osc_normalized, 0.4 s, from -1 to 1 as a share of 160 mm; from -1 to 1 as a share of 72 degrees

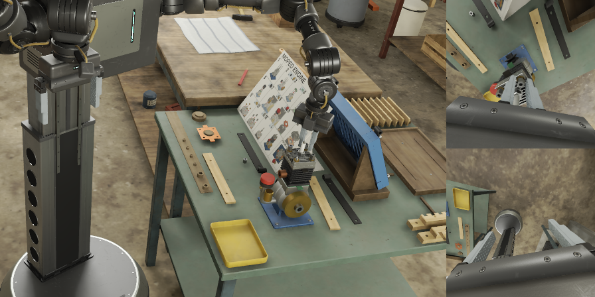R 477 -352 1391, 0 0 -100, 0 -100 0, 110. L 558 440 1048, 0 0 -100, 95 32 0, 21. Base. Camera 1392 -956 2086, -52 63 -57, 69 71 15

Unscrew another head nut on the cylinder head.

[0.000, 0.000, 0.000, 0.000, 0.000, 0.000, -1.00, 0.000, 0.000, 0.000, 0.000, -0.001, -0.054, 1.00, 0.000, 0.000, 0.000]
